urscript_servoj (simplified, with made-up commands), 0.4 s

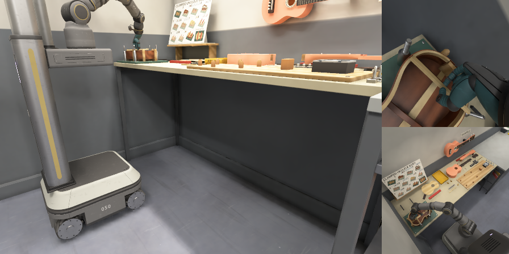R joints -12 51 28 69 -5 49 -58, 508 300 879, 5 -26 -97, 5 97 -25, 0, tips 15 29 91, 16 46 91, 5 38 54. Torso joints 527. Base. Camera -249 -1255 877, 59 74 -32, 78 -62 -1
servoj([-0.2082, 0.8919, 0.4903, 1.2040, -0.0884, 0.8566, -1.0164])
rq_move(255)
set_thumb([0.015, 0.029, 0.091])
set_index([0.016, 0.046, 0.091])
set_middle([0.005, 0.038, 0.054])
set_torso([0.527])
set_base([0.000, 0.000, 0.0000])

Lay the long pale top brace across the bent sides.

servoj([-0.2228, 0.9127, 0.4798, 1.1772, -0.0794, 0.8777, -0.9761])
set_thumb([0.015, 0.032, 0.089])
set_index([0.017, 0.042, 0.089])
set_middle([0.005, 0.037, 0.054])
